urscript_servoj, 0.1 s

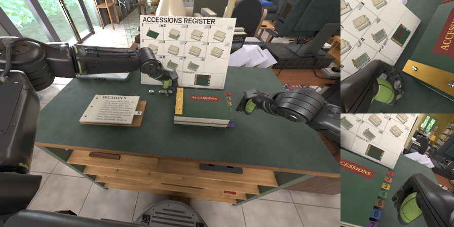R joints 65 64 -65 125 45 -68 73, 495 -219 39, 18 21 -96, 98 -11 16, 0, tips 21 44 80, 17 47 124, 6 44 75, -10 40 66, -20 34 61. L joints 104 28 -113 85 84 -41 33, 595 71 14, 0 0 -100, -86 51 0, 16, tips 15 -34 124, 24 -63 125, 6 -65 125, -10 -43 56, -22 -42 51. Torso joints 326. Base. Head 7 49. Camera 100 8 432, 65 8 -75, 12 -99 0
servoj([1.1416, 1.1234, -1.1297, 2.1827, 0.7866, -1.1833, 1.2681]) # right
rq_move(255) # right
set_thumb([0.021, 0.044, 0.080]) # right
set_index([0.017, 0.047, 0.124]) # right
set_middle([0.006, 0.044, 0.075]) # right
set_ring([-0.010, 0.040, 0.066]) # right
set_little([-0.020, 0.034, 0.061]) # right
servoj([1.8074, 0.4882, -1.9805, 1.4808, 1.4650, -0.7177, 0.5807]) # left
rq_move(214) # left
set_thumb([0.015, -0.034, 0.124]) # left
set_index([0.024, -0.063, 0.125]) # left
set_middle([0.006, -0.065, 0.125]) # left
set_ring([-0.010, -0.043, 0.056]) # left
set_little([-0.022, -0.042, 0.051]) # left
set_torso([0.326])
set_base([0.000, 0.000, 0.0000])
set_head([0.1204, 0.8517])

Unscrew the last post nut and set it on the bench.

set_index([0.017, 0.048, 0.125]) # right
set_middle([0.006, 0.043, 0.074]) # right
servoj([1.8033, 0.4852, -1.9816, 1.4788, 1.4603, -0.7150, 0.5848]) # left
rq_move(219) # left
set_thumb([0.015, -0.033, 0.124]) # left
set_index([0.024, -0.064, 0.125]) # left
set_middle([0.006, -0.066, 0.125]) # left
set_base([0.000, 0.000, -0.0002])
